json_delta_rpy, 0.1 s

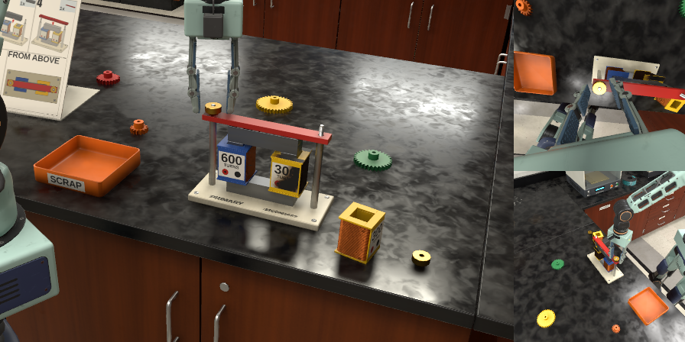R 511 101 186, 0 -1 -100, 77 -64 1, 46. Base. Camera -178 -747 649, 60 64 -48, 74 -67 5

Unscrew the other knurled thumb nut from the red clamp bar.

{"arm": {"grip": 0.04}}
